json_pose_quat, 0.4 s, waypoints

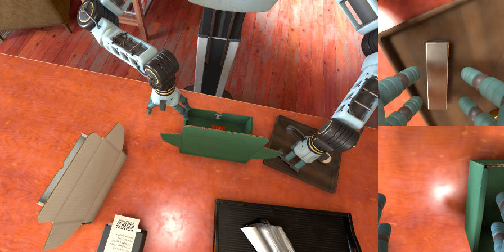R 436 -149 124, 1 0 -100, 0 100 0, 112, tips 19 -66 131, 19 66 131, -19 66 131, -19 -66 131. L 511 312 56, 0 0 -100, -79 61 0, 41, tips 19 29 131, 19 -29 131, -19 -29 131, -19 28 131. Base. Camera 743 -41 744, -39 -4 -92, -15 99 2
{"right": {"position": [0.436, -0.149, 0.124], "rotation": [0.003, 0.001, 1.000, 0.002], "gripper": 0.112, "thumb": [0.019, -0.066, 0.131], "index": [0.019, 0.066, 0.131], "middle": [-0.019, 0.066, 0.131], "ring": [-0.019, -0.066, 0.131]}, "left": {"position": [0.511, 0.312, 0.056], "rotation": [0.001, 0.440, -0.898, -0.002], "gripper": 0.041, "thumb": [0.019, 0.029, 0.131], "index": [0.019, -0.029, 0.131], "middle": [-0.019, -0.029, 0.131], "ring": [-0.019, 0.028, 0.131]}, "base": [0.000, 0.000, 0.000]}

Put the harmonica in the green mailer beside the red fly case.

{"right": {"position": [0.435, -0.149, 0.124]}, "left": {"position": [0.511, 0.311, 0.023], "rotation": [-0.001, 0.440, -0.898, -0.001], "thumb": [0.019, 0.029, 0.132], "index": [0.019, -0.028, 0.131], "middle": [-0.019, -0.028, 0.131]}}
